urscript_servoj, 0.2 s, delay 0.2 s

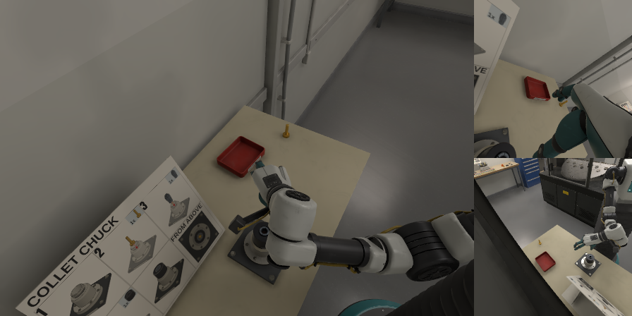R joints 38 -5 73 -58 -98 58, 545 -329 202, -7 -30 -95, 28 -92 27, 96, tips 15 -12 123, 24 105 124, 6 106 125, -10 40 66, -21 39 60. Torso joints 431. Base. Camera 606 73 815, 1 -65 -76, -100 3 -3
servoj([0.6702, -0.0946, 1.2792, -1.0125, -1.7087, 1.0165])
rq_move(0)
set_thumb([0.015, -0.012, 0.123])
set_index([0.024, 0.105, 0.124])
set_middle([0.006, 0.106, 0.125])
set_ring([-0.010, 0.040, 0.066])
set_little([-0.021, 0.039, 0.060])
set_torso([0.431])
set_base([0.000, 0.000, 0.0000])

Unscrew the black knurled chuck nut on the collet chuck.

servoj([0.7137, -0.1391, 1.2351, -0.8863, -1.8282, 1.2458])
set_index([0.023, 0.106, 0.124])
set_base([0.000, 0.000, 0.0004])
